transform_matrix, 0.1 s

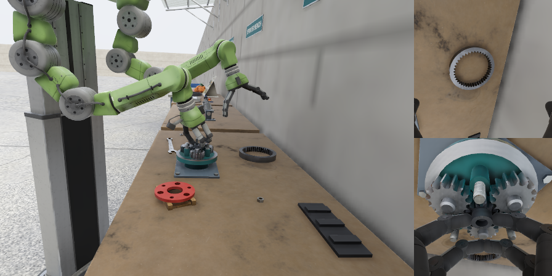R 470 98 82, 22 36 -91, -86 51 0, 21, tips 18 -19 132, 18 18 132, -18 6 130, -18 -4 130. L 541 352 194, 41 13 -90, 73 54 41, 126, tips 19 93 134, 18 -93 134, -18 -93 134, -18 93 134. Base. Camera 871 -688 346, -42 87 -26, 89 45 5
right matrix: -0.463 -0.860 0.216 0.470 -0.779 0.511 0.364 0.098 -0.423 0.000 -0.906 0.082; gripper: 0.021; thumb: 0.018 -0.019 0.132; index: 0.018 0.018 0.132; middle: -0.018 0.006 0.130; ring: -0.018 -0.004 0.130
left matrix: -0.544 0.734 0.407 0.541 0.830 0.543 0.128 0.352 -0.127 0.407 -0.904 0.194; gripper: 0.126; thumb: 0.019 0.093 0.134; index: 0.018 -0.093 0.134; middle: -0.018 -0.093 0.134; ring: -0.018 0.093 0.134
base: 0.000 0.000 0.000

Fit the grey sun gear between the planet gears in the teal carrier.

right matrix: -0.463 -0.860 0.216 0.470 -0.779 0.511 0.363 0.098 -0.423 -0.001 -0.906 0.082; gripper: 0.018; thumb: 0.018 -0.020 0.132; index: 0.018 0.019 0.132; middle: -0.018 0.006 0.131; ring: -0.018 -0.004 0.131
left matrix: -0.540 0.781 0.314 0.548 0.836 0.540 0.096 0.353 -0.095 0.314 -0.945 0.182; thumb: 0.019 0.092 0.134
